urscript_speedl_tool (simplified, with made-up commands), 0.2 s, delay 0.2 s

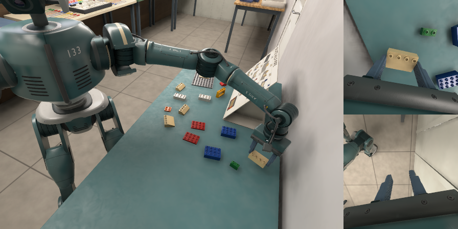R -627 481 182, 0 100 0, -21 0 -98, 39. L 363 575 437, 1 100 0, -65 0 76, 62. Base. Camera 632, 4 66 75, 100 -5 0

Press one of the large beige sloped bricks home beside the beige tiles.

right: speedl(in_tool([0.000, 0.000, 0.000, 0.00, 0.00, 0.00]), a=5)
right: rq_move(165)
left: speedl(in_tool([0.001, 0.032, -0.041, 0.00, 0.00, -0.71]), a=5)
left: rq_move(133)
set_base([0.000, 0.000, 0.00])
